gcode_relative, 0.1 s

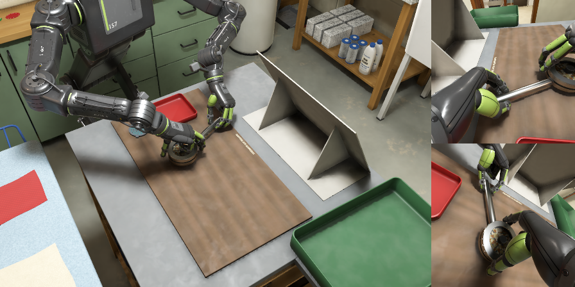R 572 -176 49, -1 -1 -100, 48 88 -1, 96, tips 15 -13 123, 24 106 124, 6 107 125, -10 41 62, -22 39 55. L 551 -9 30, 5 -50 -87, -99 -11 0, 16, tips 14 -32 124, 23 -62 124, 5 -64 125, -10 -43 56, -22 -42 51. Base. Camera 1243 -719 1001, -47 49 -73, 72 69 0

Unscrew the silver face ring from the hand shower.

T1 G91 G1 X0.6 Y0.0 Z-0.4 A-0.1 B-0.2 C-7.9 S96.0
T2 G91 G1 X0.0 Y0.0 Z0.0 A0.0 B0.0 C0.0 S0.9
